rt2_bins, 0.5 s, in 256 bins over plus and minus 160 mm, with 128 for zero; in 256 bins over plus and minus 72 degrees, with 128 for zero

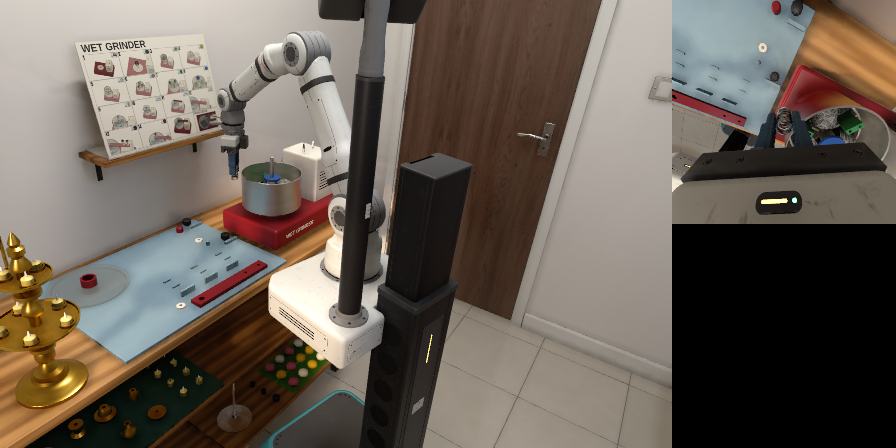R 592 5 1036, 0 0 -100, 66 -75 0, 22. Base. Camera -656 809 1611, 62 -64 -46, -69 -72 6

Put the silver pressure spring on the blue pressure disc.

0 119 54 174 128 128 128 255 128 128 128
